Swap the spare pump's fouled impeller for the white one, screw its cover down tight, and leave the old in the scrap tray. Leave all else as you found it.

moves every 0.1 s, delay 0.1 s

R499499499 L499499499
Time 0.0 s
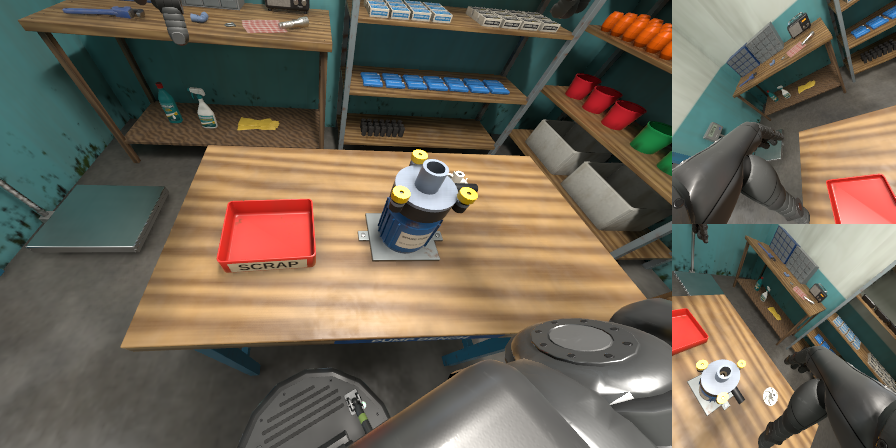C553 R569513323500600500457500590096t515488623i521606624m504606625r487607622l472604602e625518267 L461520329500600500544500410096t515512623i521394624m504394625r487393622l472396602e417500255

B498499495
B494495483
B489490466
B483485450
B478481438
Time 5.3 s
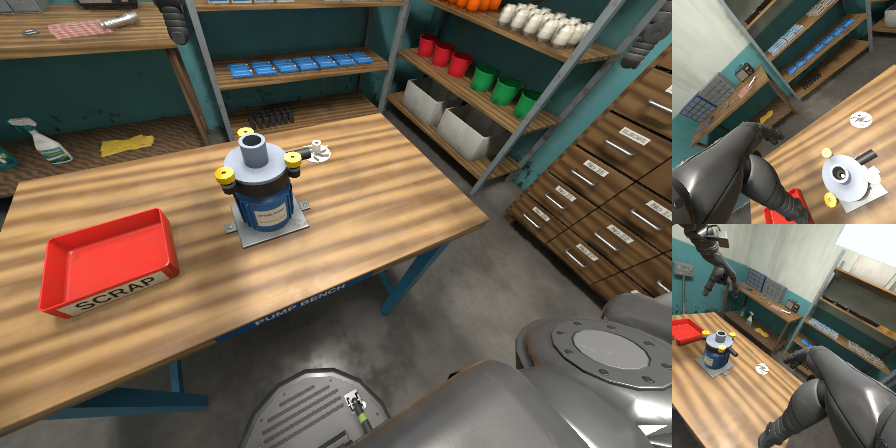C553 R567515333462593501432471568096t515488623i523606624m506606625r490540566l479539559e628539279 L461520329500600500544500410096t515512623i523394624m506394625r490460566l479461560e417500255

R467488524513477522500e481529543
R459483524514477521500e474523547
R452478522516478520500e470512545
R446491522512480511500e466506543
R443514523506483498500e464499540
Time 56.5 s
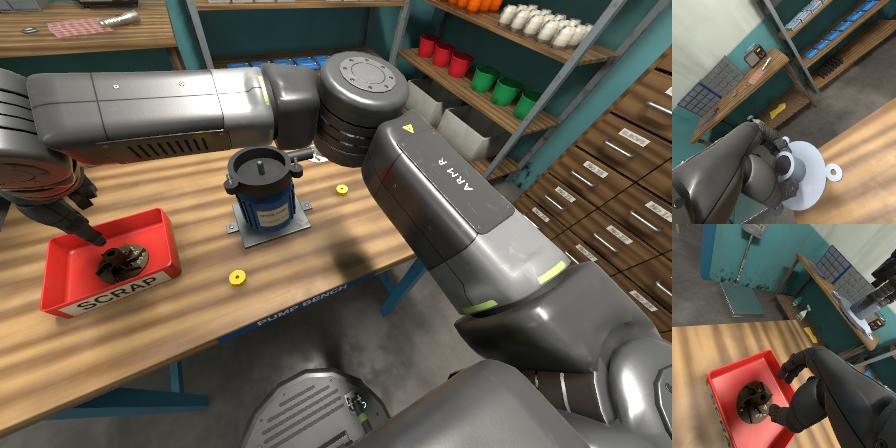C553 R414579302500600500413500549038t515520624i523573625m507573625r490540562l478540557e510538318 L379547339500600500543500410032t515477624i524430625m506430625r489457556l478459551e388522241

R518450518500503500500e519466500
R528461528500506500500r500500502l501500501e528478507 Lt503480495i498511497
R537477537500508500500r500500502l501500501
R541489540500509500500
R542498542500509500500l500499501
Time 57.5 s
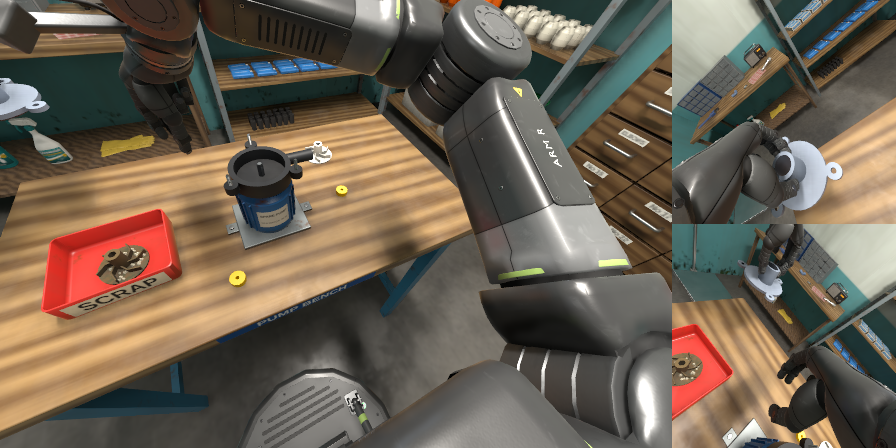C553 R445560335500600500427500568038t515520624i523573625m507573625r490540566l478539560e540527327 L379547339500600500543500410032t516478624i524430625m506430625r489457556l478459551e387522241

R542500542500508499500
R542500542500509500500
R543500543500509500500e532504501
R542499542501509500500
R542498543501509500500
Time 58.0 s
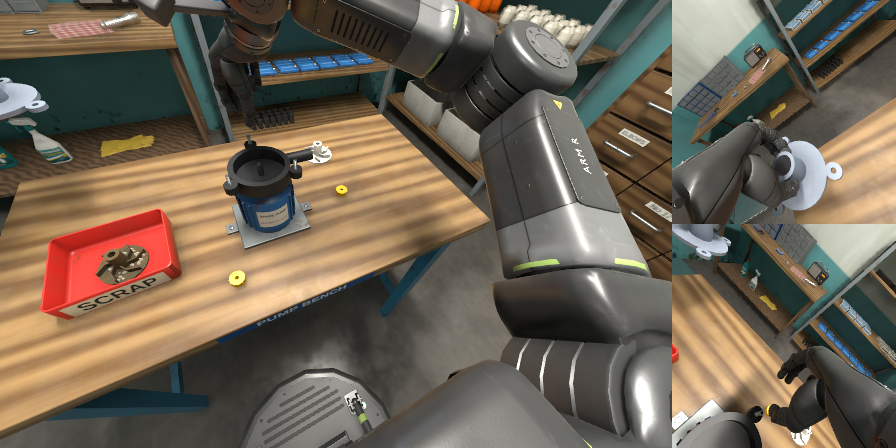C553 R465561356500600499438501578038t515520624i523573625m507573625r490540566l478539560e556530329 L379547339500600500543500410032t516478624i524430625m506430625r489457556l478459551e387522241

R541499542500508500500
R541500542500509500500
R541502542500509500500
R540509540501510500500e517505498
R537520537500509499500 Lt501480495
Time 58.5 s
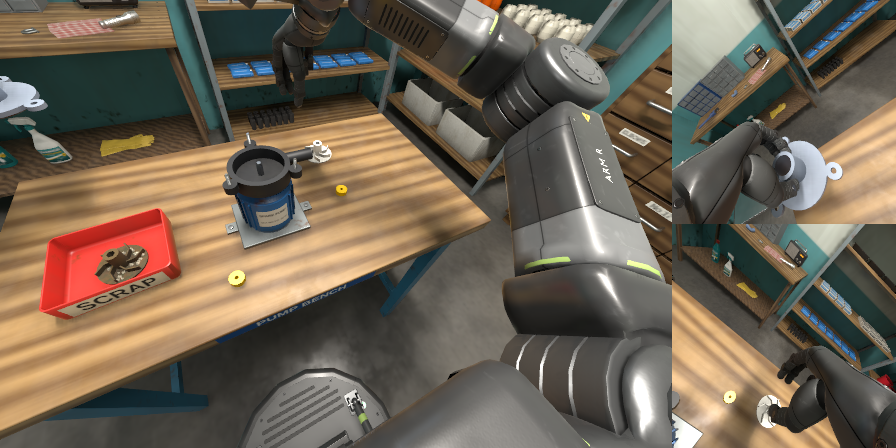C553 R485561377500600499450500587038t515520624i523573625m507573625r490540566l478539560e568533328 L379547339500600500543500410032t516478624i524430625m506430625r489457556l478459551e387522241

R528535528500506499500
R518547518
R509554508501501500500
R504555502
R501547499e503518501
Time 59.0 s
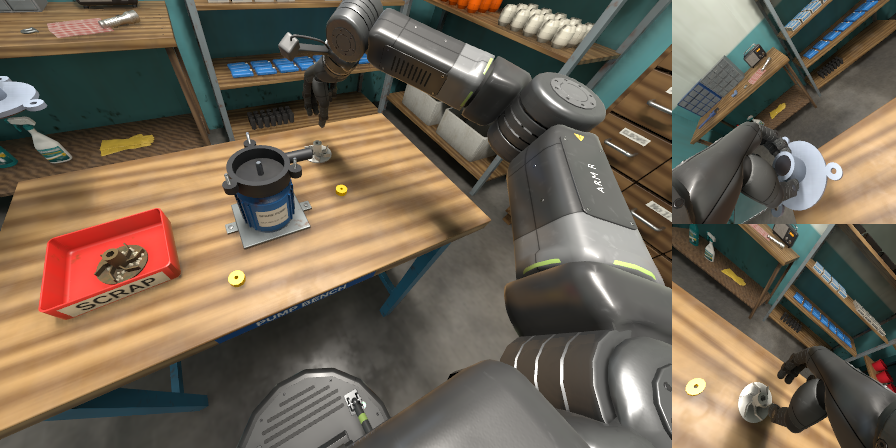C553 R496582388500600500457501590038t515520624i523573625m507573625r490540566l478539560e575542328 L379547339500600500543500410032t516478624i524430625m506430625r489457556l478459551e387522241

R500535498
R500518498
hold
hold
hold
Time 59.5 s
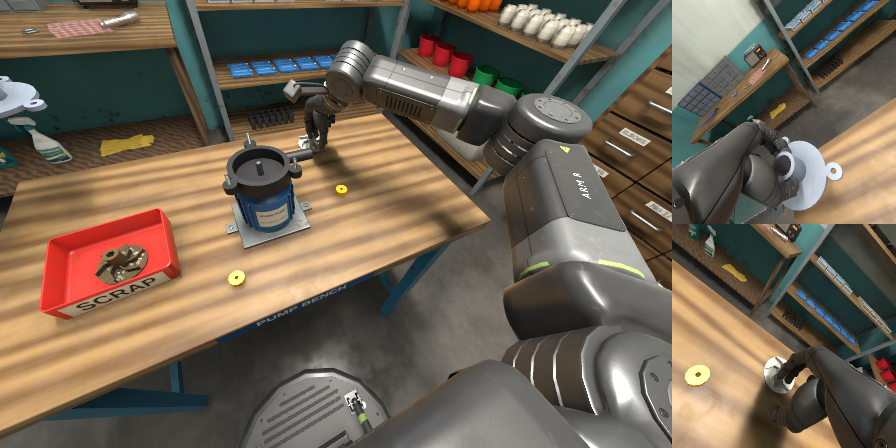C553 R496595388500600500457500590038t515520624i523573625m507573625r490540566l478539560e576548328 L379547339500600500543500410032t516478624i524430625m506430625r489457556l478459551e387522241

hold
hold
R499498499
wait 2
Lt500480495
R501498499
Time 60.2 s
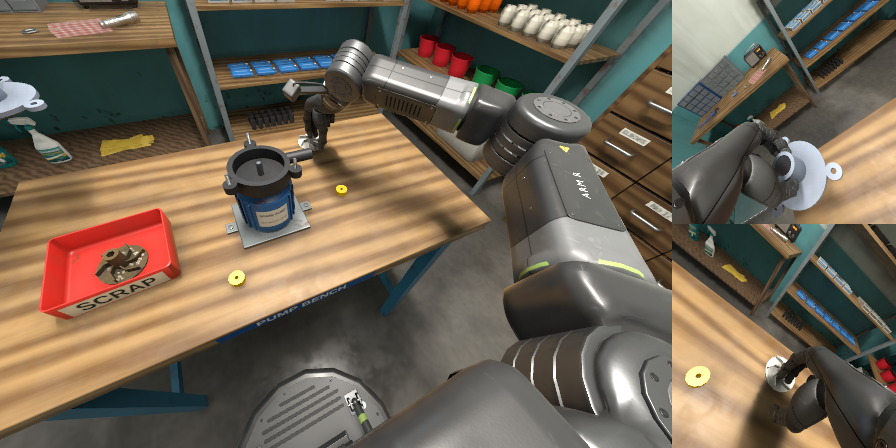C553 R495594388500600500457500590038t515520624i523573625m507573625r490540566l478539560e576548328 L379547339500600500543500410032t516478624i524430625m506430625r489457556l478459551e387522241

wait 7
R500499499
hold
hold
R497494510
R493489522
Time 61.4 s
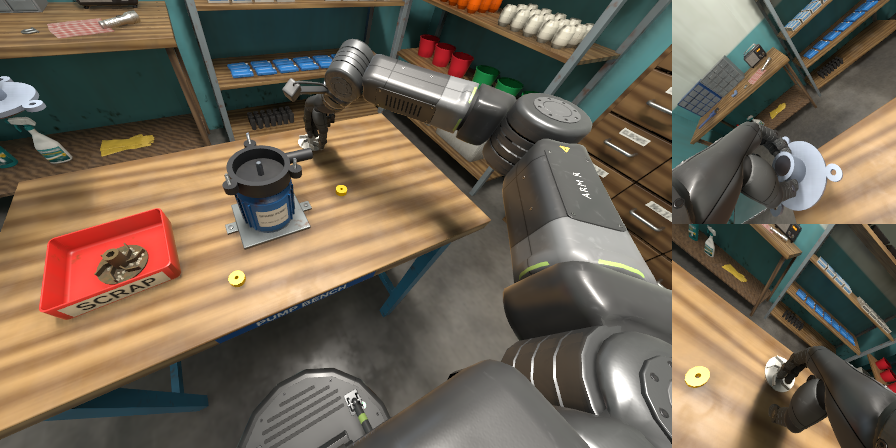C553 R496594388500600500457500590038t515520624i523573625m507573625r490540566l478539560e576548328 L379547339500600500543500410032t515477624i524430625m506430625r489457556l478459551e387522241

R489488531500499501500
R489493531
R492503522
R497510511
R500510502
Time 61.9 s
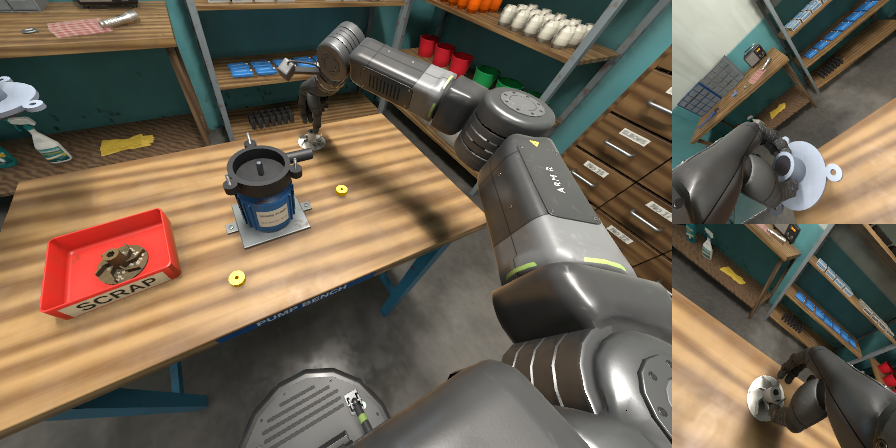C553 R491592401500600499456501590038t515520624i523573625m507573625r490540566l478539560e565548330 L379547339500600500543500410032t515477624i524430625m506430625r489457556l478459551e387522241

Lt503480495
hold
hold
hold
hold
hold
